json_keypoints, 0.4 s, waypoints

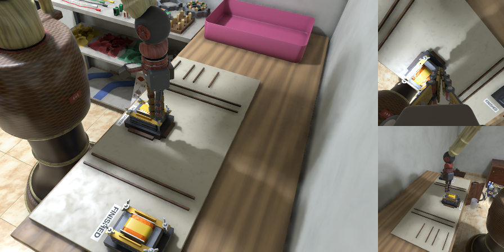R 562 -26 113, 0 0 -100, 71 -70 0, 2. Base. Camera 875 -547 692, -26 64 -72, 91 41 4
{"arm": {"points": [561.8, -25.9, 232.6, 554.5, -18.3, 112.6, 570.2, -33.7, 112.7]}, "base": [0.0, 0.0, 0.000]}

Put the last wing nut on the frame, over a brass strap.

{"arm": {"points": [561.3, -25.2, 229.6, 555.0, -18.0, 109.6, 569.3, -32.1, 109.7]}}
